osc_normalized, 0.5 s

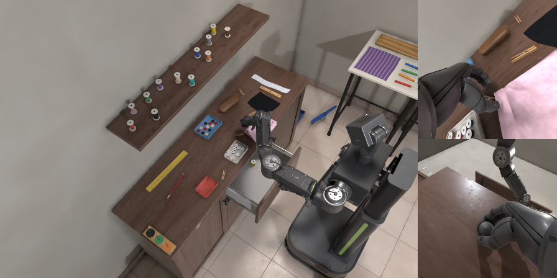R 341 90 83, 86 37 -34, 32 14 94, 21, tips 13 21 104, 21 56 106, 6 53 105, -9 36 47, -18 35 43. L 663 -35 289, 0 0 -100, -100 8 0, 40, tips 13 -13 104, 20 -66 106, 5 -66 105, -8 -34 55, -18 -33 50. Base. Camera 69 959 1903, 38 -41 -83, -80 -60 -7

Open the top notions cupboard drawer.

[-0.311, 0.002, 0.002, 0.000, 0.000, 0.000, 0.85, 0.000, 0.000, 0.000, 0.000, 0.000, 0.000, 0.000, 0.000, 0.000, 0.000, 0.000, 0.000, 0.000, 0.000, 0.000, 0.000, 0.000, 0.000, 0.000, 0.000, 0.000, 0.00, 0.000, 0.000, 0.000, 0.000, 0.000, 0.000, 0.000, 0.000, 0.000, 0.000, 0.000, 0.000, 0.000, 0.000, 0.000, 0.000, 0.000, 0.000]
